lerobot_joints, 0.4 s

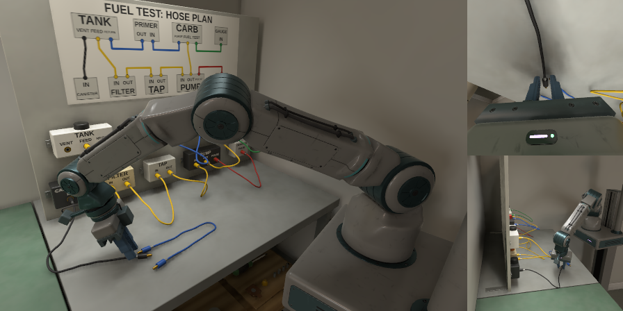R joints -48 63 -22 66 15 75 158, 528 330 27, -24 -28 -93, 76 -65 0, 20. Torso joints 598. Camera 5 610 509, 57 -73 -37, -78 -63 4
{"j1.pos": -48.3, "j2.pos": 63.4, "j3.pos": -22.1, "j4.pos": 65.9, "j5.pos": 14.8, "j6.pos": 74.9, "j7.pos": 158.3, "grip.pos": 18, "t1.pos": 598.4}

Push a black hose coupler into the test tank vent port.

{"j1.pos": -48.2, "j2.pos": 64.4, "j3.pos": -22.0, "j4.pos": 65.5, "j5.pos": 15.0, "j6.pos": 74.2, "j7.pos": 158.4, "grip.pos": 18, "t1.pos": 598.4}
